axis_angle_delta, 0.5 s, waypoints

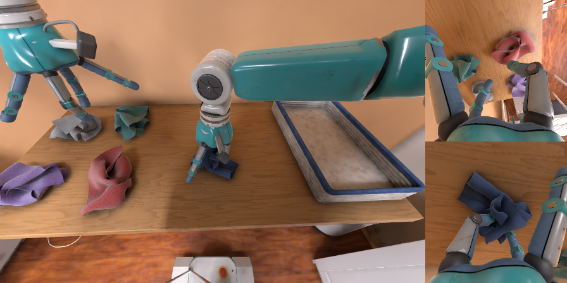R 403 -2 26, 2 2 -100, 56 83 2, 16, tips 0 -6 122, 98 0 107, 0 24 126, -98 0 107. L 396 243 185, 0 -1 -100, -86 -51 1, 36, tips 0 33 123, 98 0 107, 0 -17 123, -99 0 106. Base. Head 0 48. Camera 154 0 354, 67 0 -74, 0 -100 0

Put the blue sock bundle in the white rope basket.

right position: -0.2 -0.5 4.2; rotation: -0.82 0.57 -0.08 0.8; gripper: 0.0; thumb: 0.0 0.8 -0.5; index: 0.0 0.0 0.0; middle: 0.0 -2.1 -0.7; ring: 0.0 0.0 0.0
left position: 0.0 0.0 0.0; gripper: 3.7; thumb: 0.0 0.0 0.0; index: 0.0 0.0 0.0; middle: 0.0 0.0 0.0; ring: 0.0 0.0 0.0
base: 0.0 0.0 0.0
head: 0.1 0.0
